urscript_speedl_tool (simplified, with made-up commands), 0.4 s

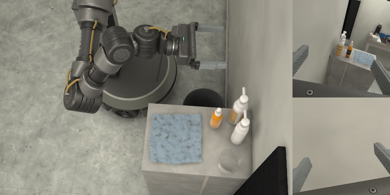R 146 890 540, 99 14 -3, -2 -7 -100, 110. L 219 1043 1040, 15 13 -98, -99 1 -15, 110. Camera 1404, -6 91 40, 100 7 0

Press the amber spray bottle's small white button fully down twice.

right: speedl(in_tool([-0.019, -0.001, 0.011, -0.02, -0.02, 0.01]), a=5)
right: rq_move(93)
left: speedl(in_tool([0.000, 0.000, 0.000, 0.00, 0.00, 0.00]), a=5)
left: rq_move(0)
